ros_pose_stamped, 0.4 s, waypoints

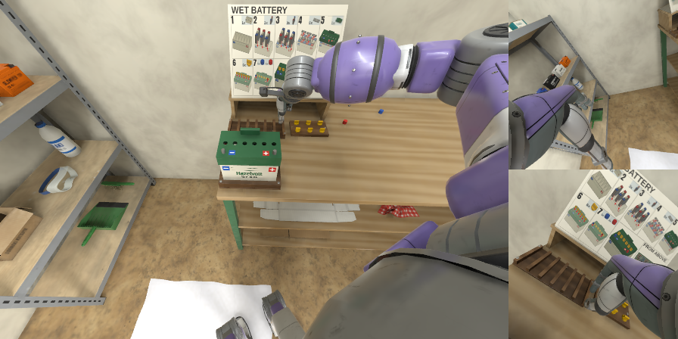R 538 -356 983, 3 -2 -100, 87 -49 4, 5, tips 15 32 124, 15 62 125, 6 43 74, -10 40 66. L 331 398 1095, 0 0 -100, -100 0 0, 96, tips 15 12 123, 21 -106 124, 4 -106 125, -13 -107 122. Base. Head -27 53. Camera 121 -34 1371, 53 -28 -80, -46 -89 0
right_pose: {position: {x: 0.5381, y: -0.3555, z: 0.9834}, orientation: {x: 0.864, y: 0.503, z: 0.008, w: 0.016}}
right_gripper: {position: 0.0054}
right_thumb: {thumb_x: 0.0150, thumb_y: 0.0321, thumb_z: 0.1243}
right_index: {index_x: 0.0154, index_y: 0.0616, index_z: 0.1254}
right_middle: {middle_x: 0.0061, middle_y: 0.0433, middle_z: 0.0742}
right_ring: {ring_x: -0.0100, ring_y: 0.0403, ring_z: 0.0659}
left_pose: {position: {x: 0.3308, y: 0.3983, z: 1.0954}, orientation: {x: -0.707, y: 0.707, z: -0.001, w: 0.000}}
left_gripper: {position: 0.0960}
left_thumb: {thumb_x: 0.0151, thumb_y: 0.0120, thumb_z: 0.1231}
left_index: {index_x: 0.0211, index_y: -0.1057, index_z: 0.1242}
left_middle: {middle_x: 0.0040, middle_y: -0.1062, middle_z: 0.1253}
left_ring: {ring_x: -0.0125, ring_y: -0.1069, ring_z: 0.1215}
base: {forward: 0.0000, left: 0.0000, turn_left: 0.000}
head: {pan: -0.480, tilt: 0.931}

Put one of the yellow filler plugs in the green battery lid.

right_pose: {position: {x: 0.5518, y: -0.4418, z: 0.9346}, orientation: {x: 0.874, y: 0.485, z: 0.000, w: 0.000}}
right_gripper: {position: 0.0061}
right_thumb: {thumb_x: 0.0150, thumb_y: 0.0314, thumb_z: 0.1245}
right_index: {index_x: 0.0156, index_y: 0.0630, index_z: 0.1253}
right_middle: {middle_x: 0.0060, middle_y: 0.0433, middle_z: 0.0747}
right_ring: {ring_x: -0.0102, ring_y: 0.0401, ring_z: 0.0663}
left_pose: {position: {x: 0.3307, y: 0.3979, z: 1.0955}, orientation: {x: -0.707, y: 0.707, z: 0.000, w: 0.000}}
head: {pan: -0.479, tilt: 0.930}
